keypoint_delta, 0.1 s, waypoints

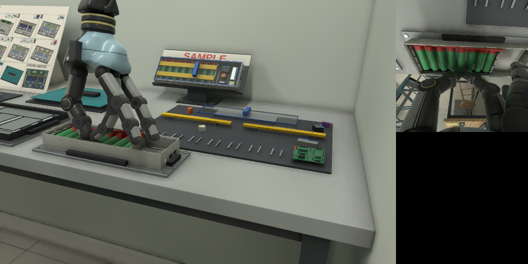R -192 217 595, -7 97 -25, 93 -2 -36, 0, tips 0 -12 175, 30 111 168, 0 9 178, -30 110 168. Base. Camera 269, 1 34 94, 100 -2 0

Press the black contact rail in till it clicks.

R498502501496500501504500498t500501499i500500500m500497499r500500500 B500500500
